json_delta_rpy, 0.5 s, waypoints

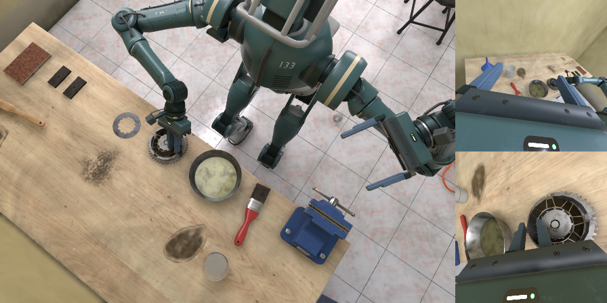R 470 -127 61, 57 26 -78, -1 -95 -32, 22. L 321 337 469, 80 -53 -29, -53 -84 6, 110. Camera 621 208 1130, -22 -16 -96, -58 81 0

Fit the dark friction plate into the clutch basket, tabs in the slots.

{"right": {"position": {"x": 0.1, "y": -1.5, "z": -5.0}, "rotation": {"roll": -2.3, "pitch": -0.1, "yaw": 0.4}, "grip": 0.00}, "left": {"position": {"x": -0.1, "y": 0.2, "z": -0.1}}}
